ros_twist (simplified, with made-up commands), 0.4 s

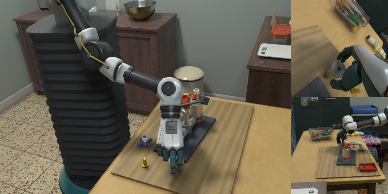R 462 -565 50, -1 1 -100, 7 -100 -1, 58, tips 15 10 124, 24 83 125, 6 84 125, -10 41 66, -21 39 59. Base. Camera 512 -1253 682, -16 85 -50, 99 15 -7

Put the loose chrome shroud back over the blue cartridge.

twist: {linear: {x: -0.001, y: -0.002, z: -0.011}, angular: {x: 0.00, y: 0.00, z: 0.00}}
gripper: {position: 0.058}
thumb: {thumb_x: 0.000, thumb_y: 0.000, thumb_z: 0.000}
index: {index_x: 0.000, index_y: 0.000, index_z: 0.000}
middle: {middle_x: 0.000, middle_y: 0.000, middle_z: 0.000}
ring: {ring_x: 0.000, ring_y: 0.000, ring_z: 0.000}
little: {little_x: 0.000, little_y: 0.000, little_z: 0.000}
cmd_vel: {linear: {x: 0.000, y: 0.000}, angular: {z: 0.000}}
